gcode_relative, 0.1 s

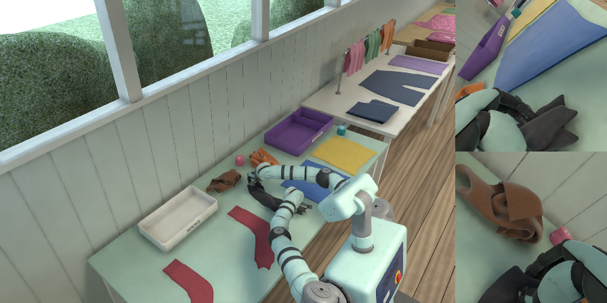R 757 -272 37, 7 -3 -100, 93 -37 7, 4, tips 12 34 102, 17 49 104, 4 51 105. L 493 -289 13, 0 -1 -100, -47 88 -1, 43, tips 13 -12 104, 18 -68 105, 3 -68 105. Base. Camera -84 792 1267, 55 -58 -59, -75 -66 -5

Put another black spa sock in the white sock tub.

T1 G91 G1 X0.0 Y0.0 Z0.0 A0.0 B0.0 C0.0 S0.0
T2 G91 G1 X0.0 Y0.0 Z0.0 A0.0 B0.0 C0.0 S45.4
